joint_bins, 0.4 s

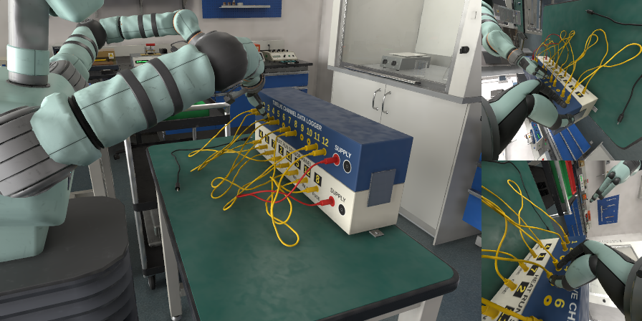R joints 123 22 -96 68 -94 39 158, 609 166 184, 49 -3 -87, 14 99 5, 9, tips 13 24 104, 13 54 105, 6 37 61. L joints 129 101 -108 96 -72 67 72, 550 397 255, 57 22 -79, -7 97 22, 8, tips 13 -25 105, 13 -54 105, 5 -36 63. Torso joints 176. Base. Camera 218 -733 458, 31 87 -39, 94 -34 -1

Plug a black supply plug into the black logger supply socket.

150 157 134 152 145 165 95 28 128 128 128 128 128 128 128 128 129 77 101 125 87 189 90 92 28 128 128 128 128 128 128 128 128 128 128 128 128 128
